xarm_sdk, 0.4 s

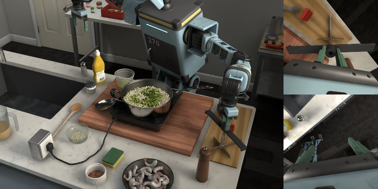R 339 -486 249, 0 0 -100, 0 -100 0, 110. L 415 694 155, 0 1 -100, 60 80 1, 31. Base. Camera 1527 1280 1152, -58 -59 -57, -71 70 0
right.set_servo_cartesian([338.8, -485.5, 249.0, 180.0, 0.0, -0.1])
right.set_gripper_position(850)
left.set_servo_cartesian([415.3, 694.1, 155.4, 179.7, -0.6, 143.4])
left.set_gripper_position(240)
base.move(0.0, 0.0, 0.0)

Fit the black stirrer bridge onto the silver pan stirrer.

right.set_servo_cartesian([338.8, -485.6, 249.1, 180.0, 0.0, -0.1])
left.set_servo_cartesian([415.3, 694.3, 142.0, 179.6, -0.5, 143.4])
left.set_gripper_position(0)
base.move(-0.2, 0.1, 0.0)
